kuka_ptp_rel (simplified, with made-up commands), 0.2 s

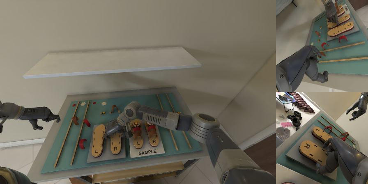R joints 3 62 -86 73 85 -56 -38, 388 149 52, -4 -3 -100, -18 98 -2, 41, tips 15 9 116, 15 85 117, 6 43 74, -10 40 65, -21 39 59. L joints 86 62 -63 68 90 -96 -78, 398 499 140, 0 0 -100, -57 82 0, 41, tips 15 -9 116, 15 -85 117, 6 -43 74, -10 -40 66, -21 -39 60. Torso joints 602. Base. Camera 116 7 669, 73 4 -68, 5 -100 0

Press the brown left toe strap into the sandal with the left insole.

R: PTP_REL {A1 0.14, A2 1.23, A3 -0.42, A4 0.70, A5 0.86, A6 -0.08, A7 0.77}
R: GRIP(41.2)
R: SET_little({little_x -0.2, little_y 1.0, little_z 0.7})
L: PTP_REL {A1 0.02, A2 -0.15, A3 -0.09, A4 -0.06, A5 -0.10, A6 0.12, A7 -0.15}
L: GRIP(41.2)
SET_torso({t1 1.6})
